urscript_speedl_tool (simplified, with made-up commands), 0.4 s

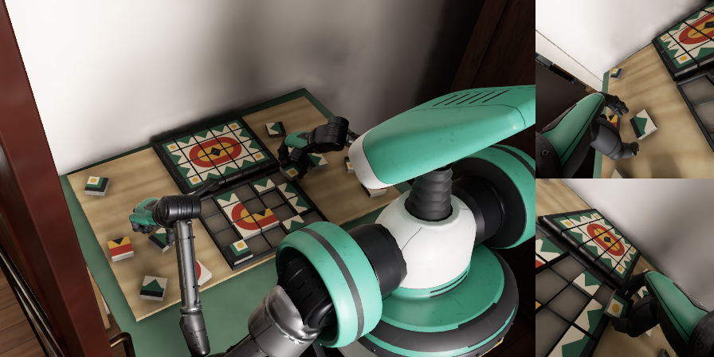R 137 1003 997, -1 100 2, -60 -2 80, 45, tips 15 16 124, 24 76 125, 6 76 125, -9 41 57, -21 41 52. L -181 999 761, -1 100 2, 74 2 -67, 58, tips 15 -10 124, 24 -83 125, 6 -83 126, -10 -40 66, -21 -39 60. Base. Camera 1070, 5 72 69, 100 -7 0

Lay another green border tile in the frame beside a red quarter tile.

right: speedl(in_tool([0.055, 0.041, 0.010, -0.02, 0.00, 0.21]), a=5)
right: rq_move(176)
right: set_thumb([0.000, 0.000, 0.000])
right: set_index([0.000, 0.000, 0.000])
right: set_middle([0.000, 0.000, 0.000])
right: set_ring([0.000, 0.003, -0.003])
right: set_little([-0.001, 0.002, -0.002])
left: speedl(in_tool([0.039, -0.020, 0.039, 0.00, -0.01, -0.12]), a=5)
left: rq_move(101)
left: set_thumb([0.000, 0.000, 0.000])
left: set_index([0.000, 0.000, 0.000])
left: set_middle([0.000, 0.000, 0.000])
left: set_ring([0.000, 0.000, 0.000])
left: set_little([0.000, 0.000, 0.000])
set_base([0.000, 0.000, 0.000])
